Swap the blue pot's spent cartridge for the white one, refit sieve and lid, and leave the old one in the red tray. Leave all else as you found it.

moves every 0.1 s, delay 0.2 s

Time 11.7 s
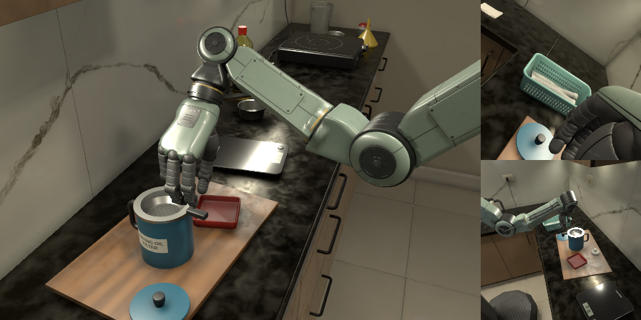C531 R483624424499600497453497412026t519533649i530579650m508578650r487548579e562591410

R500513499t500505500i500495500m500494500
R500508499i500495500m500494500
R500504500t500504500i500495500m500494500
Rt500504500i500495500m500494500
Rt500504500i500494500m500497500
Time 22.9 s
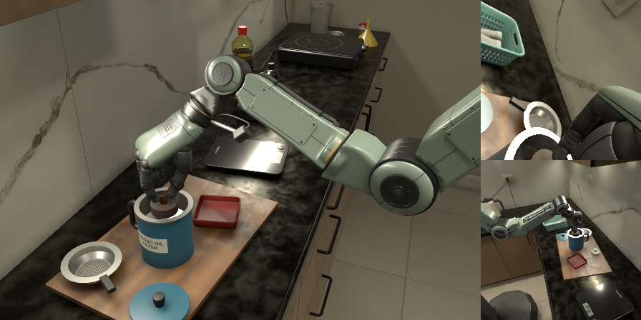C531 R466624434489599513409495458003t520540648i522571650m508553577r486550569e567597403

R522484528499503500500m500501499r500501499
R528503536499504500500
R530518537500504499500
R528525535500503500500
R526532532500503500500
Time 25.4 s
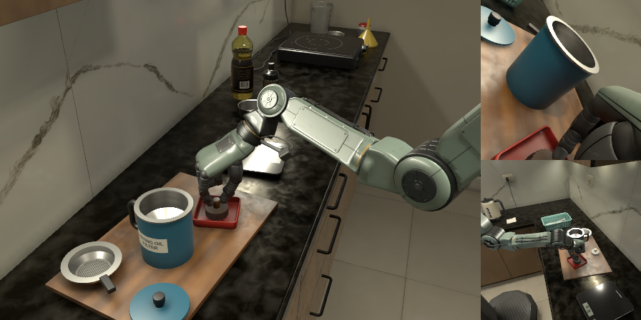C531 R490655464491599513405496468004t520540648i521572650m508554576r486551568e582602409

Ri500501500
Rt500499500i500501500
Rt500497500i500503500
Rt501495500i500504500
Rt500497500m500500502r500499502
R500498500t500498500i499502500r500498506
R499489500m500498509r500499506
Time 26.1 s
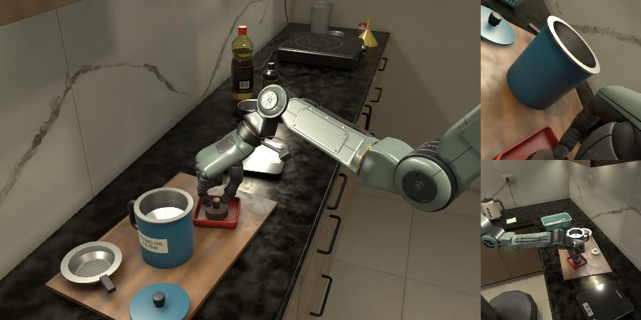C531 R490655464491599513405496468010t520536648i521576650m508554576r486551568e582602409

R496479501500501500500m500500506r500499507
R482476503500503500500i500501500m500497506r500499506
R467478505500504500500m500499504r500499505
R456486507500505500500m499500506
R451495507500506500500
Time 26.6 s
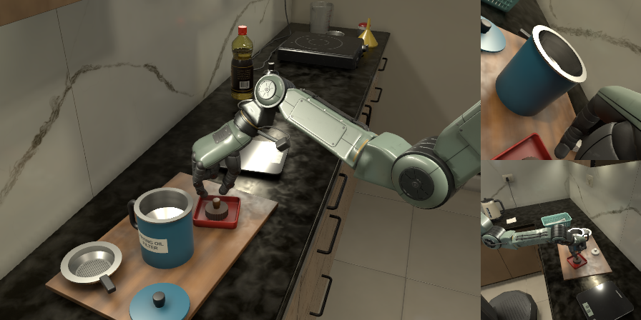C531 R486648464491599514405495470012t520534648i520578650m508552584r487549577e580601411

R453500507500506500500m500501502
R456502506501506501500
R464503505501505501500
R473503504501504501500
R485502503
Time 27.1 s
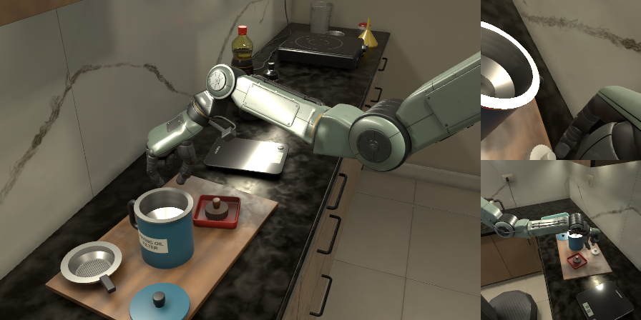C531 R459645468494599514402496481012t520534648i521579650m508552589r487549579e558584419

hold
hold
hold
R500511500
R500521500
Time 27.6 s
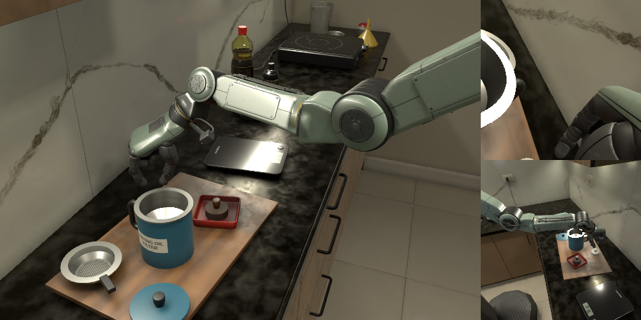C531 R454645469493599515401496484012t520534648i521579650m508552589r487549579e556581420

R500522500
R500516500i500498500
R500511500t500504500i500495500
R500508499i500495500
R500504499i501495500
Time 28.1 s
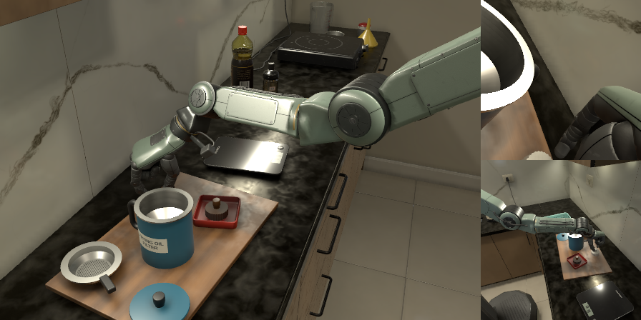C531 R454654469493599515401496484012t520534648i521579650m508552589r487549579e554578421

R500501500t500503500i501495500
Rt500503500i501495500
Rt500499500i500499500
Rt500503499i500495498
Rt500509498i501491497m500500497r500500497
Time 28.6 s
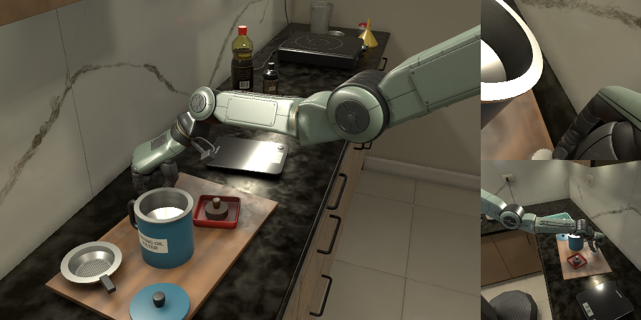C531 R454656469493599515401496484005t520538649i522572651m508552589r487549579e553577421

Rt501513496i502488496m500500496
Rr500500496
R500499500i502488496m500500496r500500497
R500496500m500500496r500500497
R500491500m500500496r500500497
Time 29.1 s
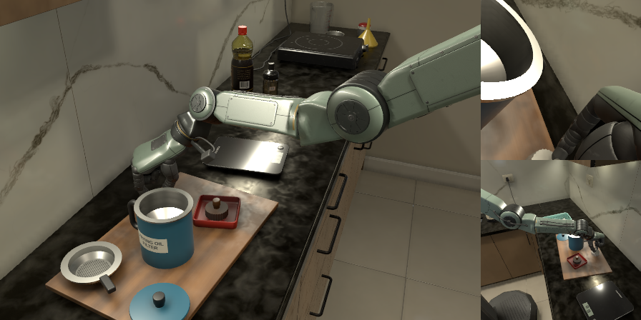C531 R454656469493599515401496484003t519539648i522571650m508552585r487549575e554578421

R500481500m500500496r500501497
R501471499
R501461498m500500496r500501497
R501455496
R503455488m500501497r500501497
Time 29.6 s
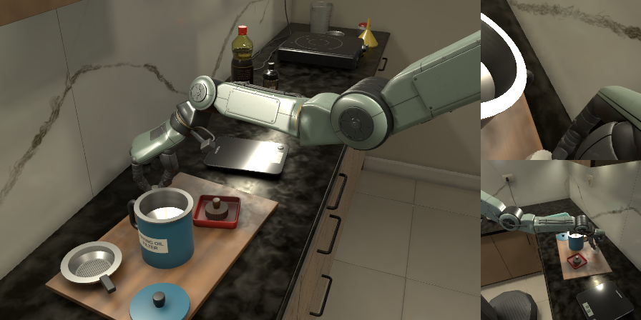C531 R454646469493599515401495484003t520540648i522570650m508553579r487550571e556582419

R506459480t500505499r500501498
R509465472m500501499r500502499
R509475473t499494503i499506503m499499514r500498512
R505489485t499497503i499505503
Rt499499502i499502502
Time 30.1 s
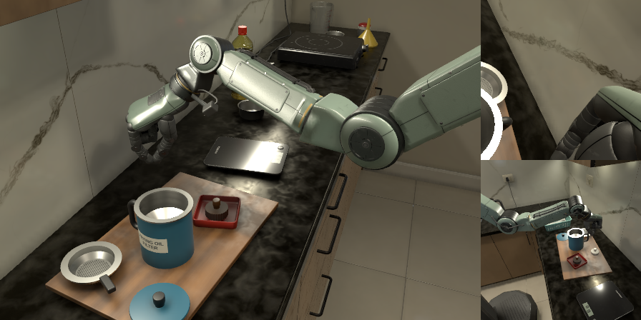C531 R456625461492598516401495484000t520547646i523562647m508554576r486551568e559587414

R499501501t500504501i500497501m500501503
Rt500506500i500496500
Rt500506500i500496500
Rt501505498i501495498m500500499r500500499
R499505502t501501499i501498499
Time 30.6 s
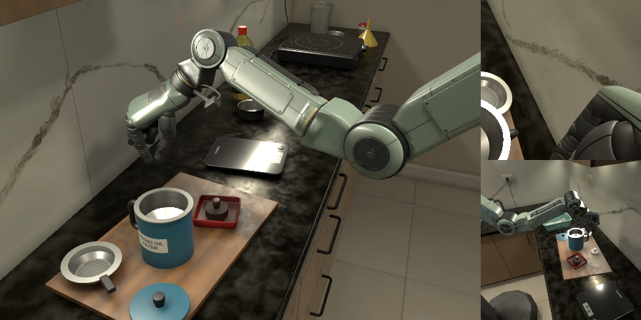C531 R458622457493599515401496484000t519546649i522565651m508553590r487549580e560589412

R498513506t500493499i499506500
R496523511t500487500i498513500r500500501
R495531515t500487500i498514500m500500501
R494535516
R494535516
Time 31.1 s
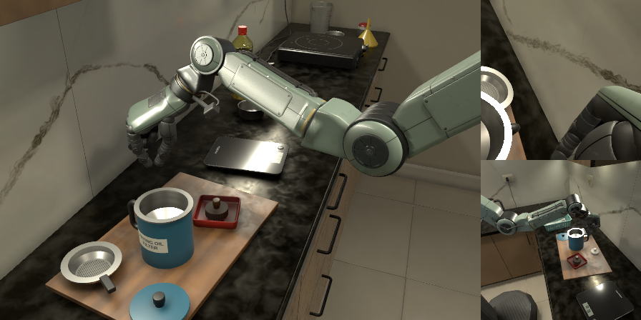C531 R456630461493599515401496484004t519539648i521572650m508553589r487549580e559587414

R495529513
R496520510
R498511506
hold
hold
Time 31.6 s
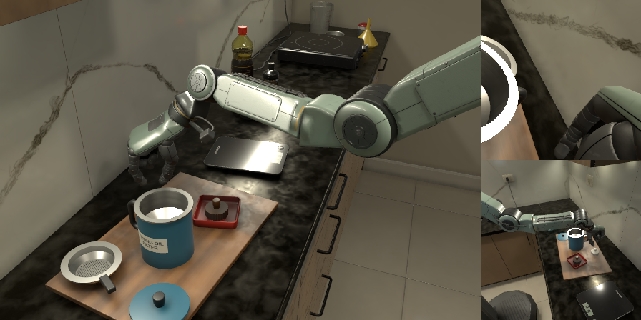C531 R454645468494599515401496484012t520534648i521578650m508553590r487549580e556581419

hold
R500510499
R500520500
R500521500
R500517500t500502500i500498500
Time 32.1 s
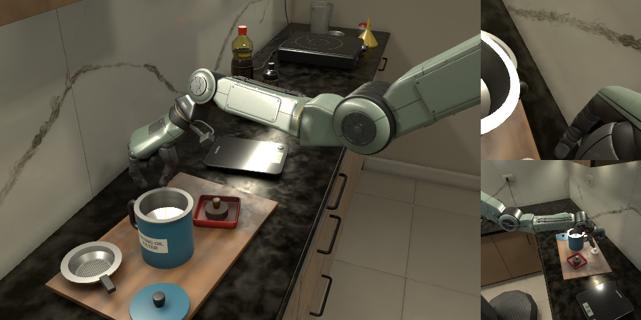C531 R454648468493599515401496484012t520534648i521578650m508553590r487549580e555581419

R500512500t500505500i501495500
R500507500
R500503500t500504500i501495500
Rt500504500i500495500
Rt500501500i500495500
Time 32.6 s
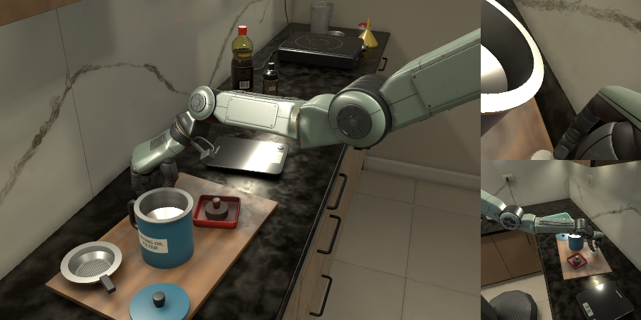C531 R454656468493599515401496484006t520538648i522574650m508553590r487549580e554579420

Rt500503499i500496499m500500499r500500499
Rt500508498i501492497m500499496r500500496
Rt501513496i502489495
Rm500500496r500500496
Rt502514496i502488496m500500496r500500497
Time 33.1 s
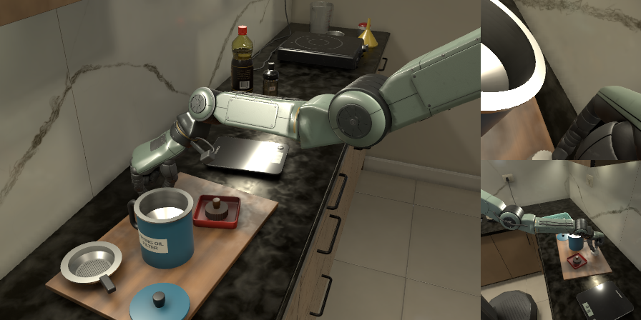C531 R454656468493599515401496484003t519539649i521571650m508552588r487549577e554579420

Rt502513497m500500496r500500497
R500495500m500500496r500500497
R500487500m500500496r500501497
R500474499
R500462499m500500496r500501497
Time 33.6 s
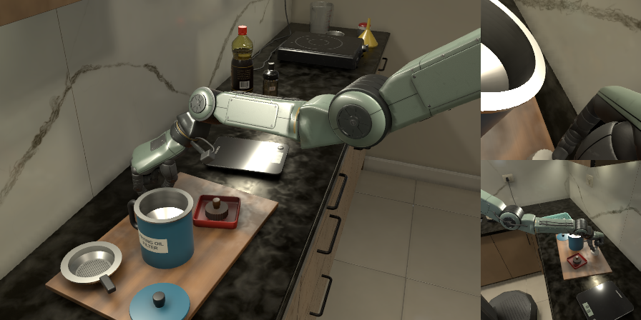C531 R454654468493599515401495484002t519540649i522571650m508553582r487549572e555580420

R501453497
R502448493m500501497r500501497
R505451485
R508458477
R512468466
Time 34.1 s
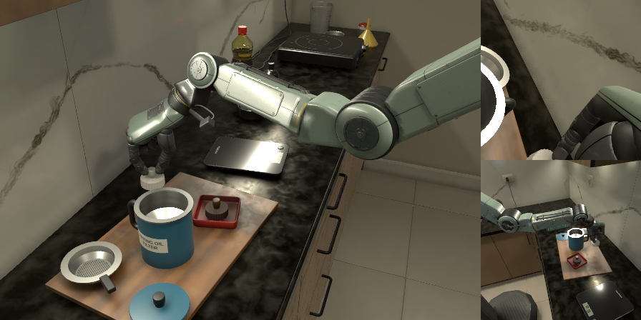C531 R454634467493599516401495484002t519540649i522571650m508553577r486550569e557583417

R515479456499499499500
R517492450
R517502449
R514508458
R510509470499499499500
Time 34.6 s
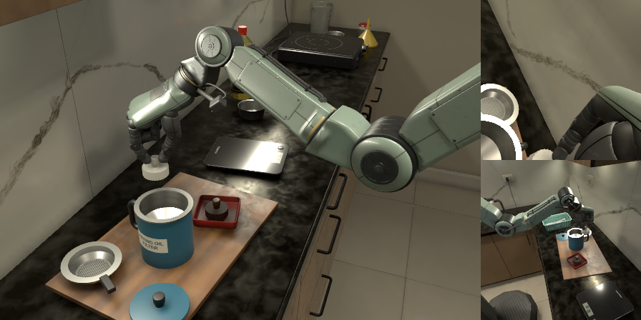C531 R461618447492599515402495483003t519540649i522571650m508554576r486551568e563593407

R506507484
R502503494
R500501499
hold
R500500500
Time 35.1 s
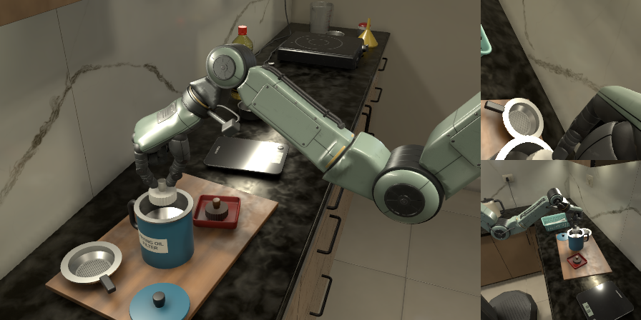C531 R466622433493599515402496483003t519540649i522571650m508554576r486551568e569600399

R500508500
R500519500
R501530500
R500536500
R500532500
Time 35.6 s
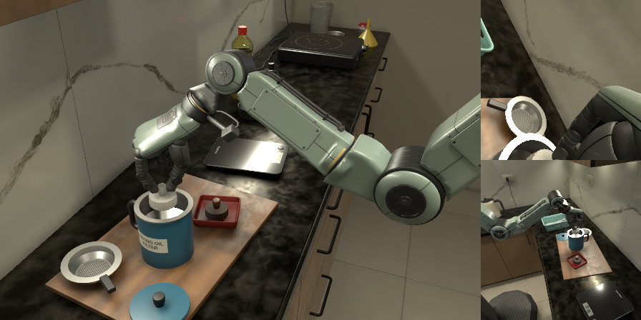C531 R466626433493599514402496483003t519540649i522571650m508554576r486551568e570600398

R500523500
R500515500
R501511500
R501508500
R500507500
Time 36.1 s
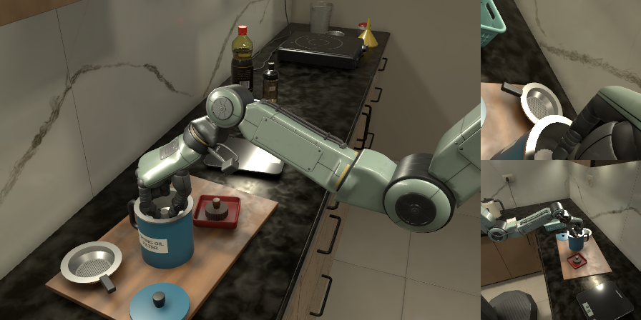C531 R466641433493599514402496483003t519540649i522571650m508554576r486551568e573603396

R500504499
hold
R500500500
hold
Rt502511497i502490497r500501500
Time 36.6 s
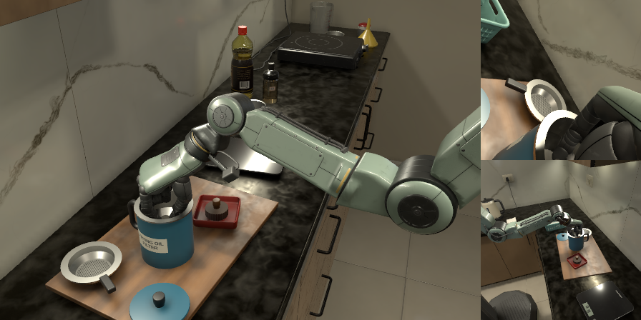C531 R466644433493599514402496483003t519540649i521571650m508554576r486551568e574603396

Rt501504499i501496499
Rt500499500i499500500r500499500
Ri499500500r500499500
Rt500499500i500501500
hold
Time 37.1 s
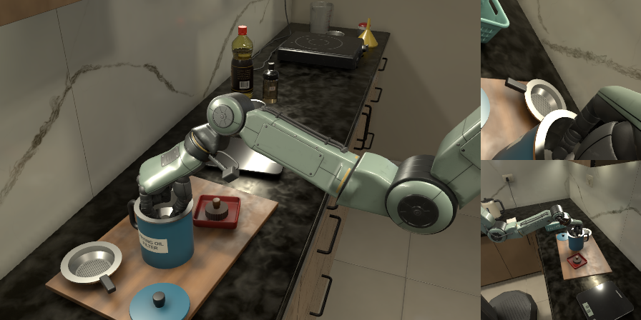C531 R466644433493599514402496483004t519539649i522572650m508554576r486551568e574603396

R500499499t500498500i500502500
R500492499t500497500i499503500
R500482500
R500470500i500501500m500500502r500499503
R501462500m500497505r500499506
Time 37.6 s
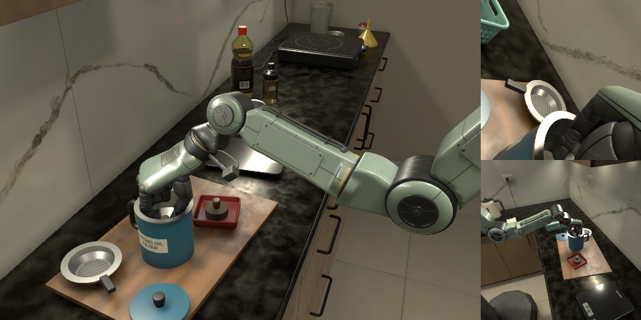C531 R466641433493599514402496483009t519536649i521575650m508554576r486551568e573603396

R500465500m500499509r500498509
R500474501m500500505r500499507
R500486500m500500503r500499505
R500495500i499500500m500500503r500500503
hold
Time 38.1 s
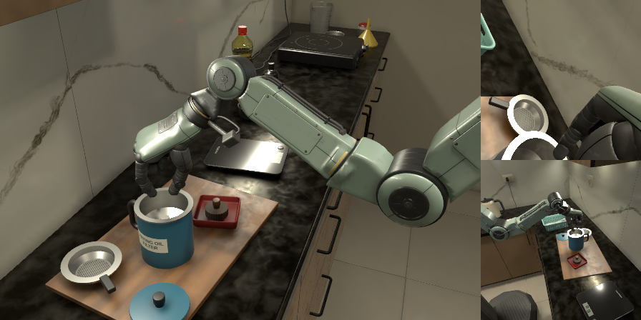C531 R466625433493599515402496483009t519536649i521576650m508552584r487548577e570600398

Rm500500503
Rm500500503
Rt500497501i500505501m500500505
Rt500484502i499519502m499500518
Rt500468502i506535501m497527548
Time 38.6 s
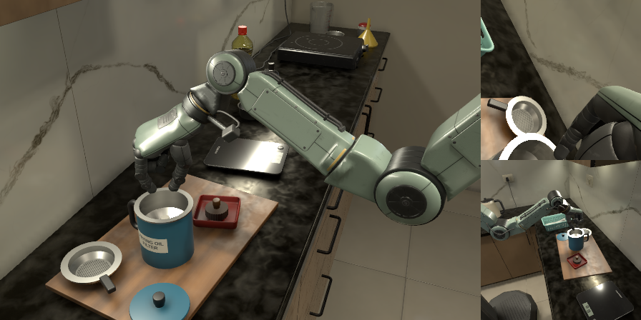C531 R466624433493599514402496483009t519536649i521576651m508551588r487548579e570600398

Rt501463500i506536499m497553555
Rt501467496i509528497m499562538
Ri506515497m503547513
Rm503527501
hold
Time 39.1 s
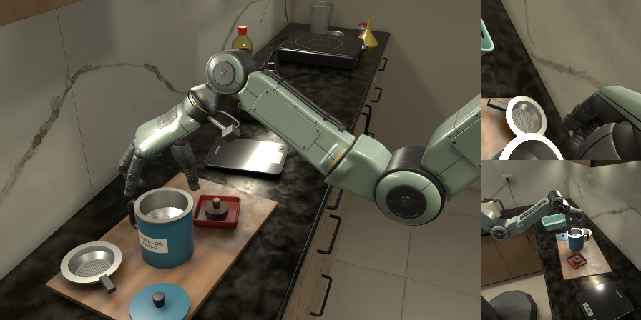C531 R466624433493599514402496483109t520490648i529623650m506613650r487548579e570600398

hold
Rm500501500
Rt500507501i500499500m500498500
R498499497500499500500t500510501i500495500m500495500
R495499494499497500500t500512501i500492500m500492500
R492499490498495500500t499511500i500491500m500490500
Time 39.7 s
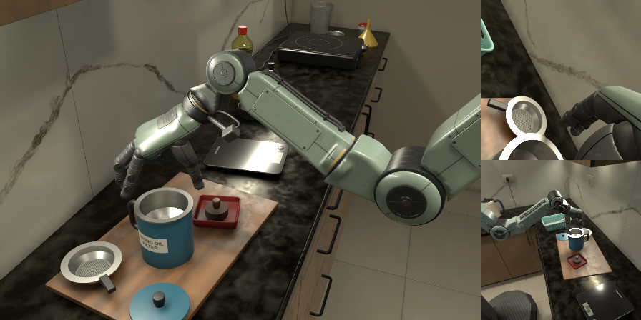C531 R466624433493599514402496483115t520489648i531624649m508625650r487548579e570600398

R489499486498493499500t499511500i500491500m500489500
R487500482498492499500t500511500i500490500m500489500
R485500481497491499500t500511500i500490500m500489500
R484501480497491499500t500511500i500489500m500489500
R484502480497491500500t500511500i500489500m500489500
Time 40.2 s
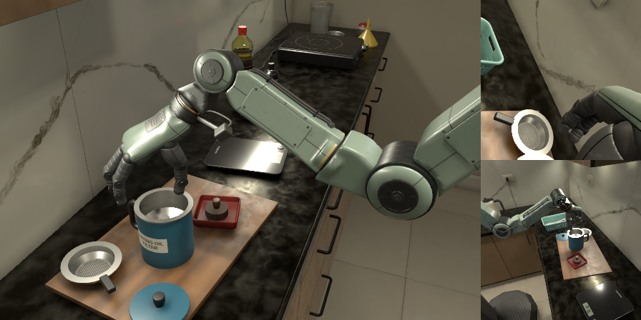C531 R460624425493599510404496471080t519509648i530608650m508608650r487548579e564597399

R485504480497491499500t500510500i500489500m500489500
R484505480497491499500t500509500i500490500m500489500
R484509480497490499500t500508500i500490500m500489500
R485511480497490499500t500508500i500489500m500490500
R485514481497492499500t500508500i500489500m500490500
